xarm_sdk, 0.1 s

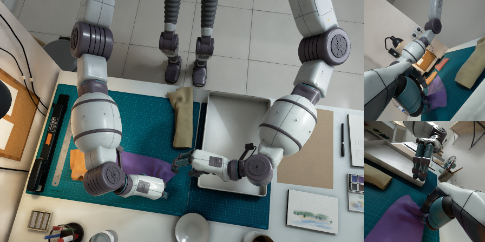R 883 -21 50, -1 1 -100, 13 99 1, 0, tips 23 52 150, 30 71 153, 6 70 152. L 814 83 105, 25 -53 -81, 21 84 -49, 39, tips 21 -28 153, 30 -88 154, 6 -88 155. Base. Camera 924 79 1038, -29 -3 -96, -14 99 1
right.set_servo_cartesian([883.5, -21.0, 50.4, 179.4, -0.5, 172.4])
right.set_gripper_position(0)
right.move_thumb(22.6, 51.9, 150.5)
right.move_index(29.6, 70.7, 153.1)
right.move_middle(5.7, 69.7, 152.1)
left.set_servo_cartesian([813.8, 82.9, 104.5, -148.6, 19.2, 177.2])
left.set_gripper_position(281)
left.move_thumb(21.1, -28.2, 153.1)
left.move_index(30.3, -87.7, 154.4)
left.move_middle(5.7, -88.1, 154.6)
base.move(0.0, 0.0, 0.0)

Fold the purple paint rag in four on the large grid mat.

right.set_servo_cartesian([883.7, -19.3, 59.4, 177.9, -2.5, 172.4])
right.move_thumb(23.4, 60.5, 147.4)
right.move_index(29.4, 62.9, 150.2)
right.move_middle(5.8, 69.9, 152.5)
left.set_servo_cartesian([813.9, 82.9, 104.4, -148.6, 19.1, 177.2])
left.set_gripper_position(280)
left.move_thumb(21.3, -28.5, 153.2)
left.move_index(30.2, -87.1, 154.4)
left.move_middle(5.7, -87.9, 154.6)
base.move(-0.1, -0.2, 0.0)
